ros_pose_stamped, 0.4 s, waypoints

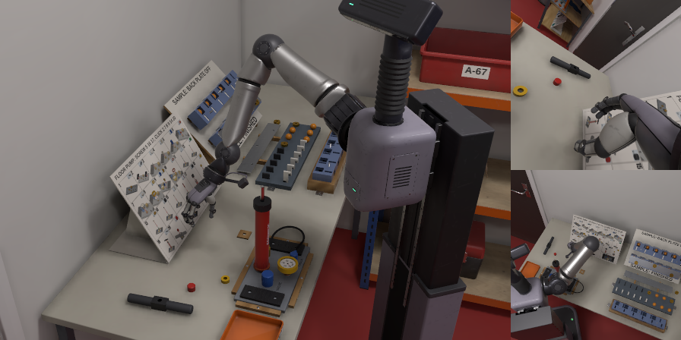R 438 -267 126, 0 0 -100, 96 29 0, 50, tips 13 8 104, 20 71 105, 5 70 105, -8 34 56. Base. Camera 675 1062 1126, -24 -81 -53, -96 28 0
pose: {position: {x: 0.4376, y: -0.2670, z: 0.1257}, orientation: {x: 0.594, y: 0.805, z: 0.000, w: 0.001}}
gripper: {position: 0.0497}
thumb: {thumb_x: 0.0126, thumb_y: 0.0081, thumb_z: 0.1044}
index: {index_x: 0.0200, index_y: 0.0705, index_z: 0.1052}
middle: {middle_x: 0.0051, middle_y: 0.0704, middle_z: 0.1050}
ring: {ring_x: -0.0082, ring_y: 0.0338, ring_z: 0.0559}
base: {forward: 0.0000, left: 0.0000, turn_left: 0.000}

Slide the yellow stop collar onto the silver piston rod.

pose: {position: {x: 0.4221, y: -0.2057, z: 0.0952}, orientation: {x: 0.367, y: 0.930, z: 0.000, w: 0.001}}
gripper: {position: 0.0498}
thumb: {thumb_x: 0.0128, thumb_y: 0.0078, thumb_z: 0.1044}
index: {index_x: 0.0200, index_y: 0.0710, index_z: 0.1052}
middle: {middle_x: 0.0050, middle_y: 0.0700, middle_z: 0.1050}
ring: {ring_x: -0.0082, ring_y: 0.0339, ring_z: 0.0561}
